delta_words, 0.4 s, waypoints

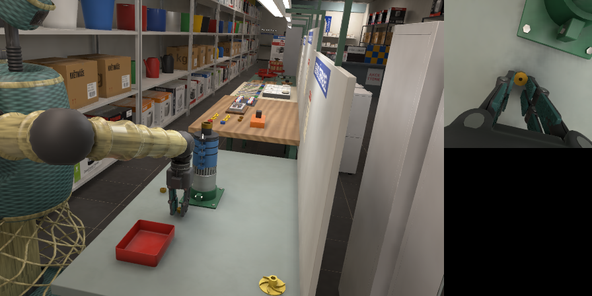R -106 589 1075, 0 100 0, 98 0 -20, 23. Base. Camera 1359, 2 32 95, 100 -7 0

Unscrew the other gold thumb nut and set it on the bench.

R down 4 tipaway 0 open 22 B500500500
